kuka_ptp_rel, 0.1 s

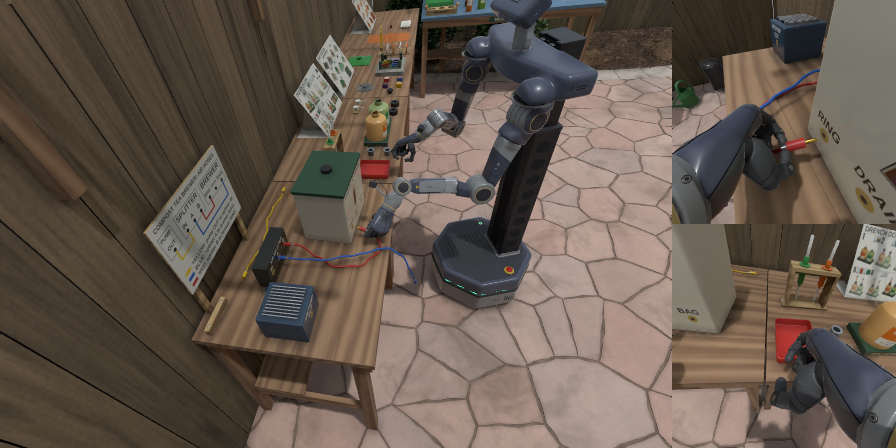R joints 30 14 -72 118 -21 -94 87, 441 -65 909, 29 33 -90, 76 -65 0, 15, tips 17 26 107, 17 68 108, 6 44 74, -10 40 66, -22 39 60. L joints 11 32 -19 67 -22 -59 93, 674 259 833, 51 -22 -83, -39 -92 0, 1, tips 17 -33 108, 19 -52 109, 6 -46 62, -10 -44 55, -22 -42 50. Torso joints 588. Base. Camera 777 1213 1868, 1 -71 -71, -98 13 -14

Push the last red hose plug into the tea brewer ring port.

R: GRIP(15.1)
L: GRIP(0.0)
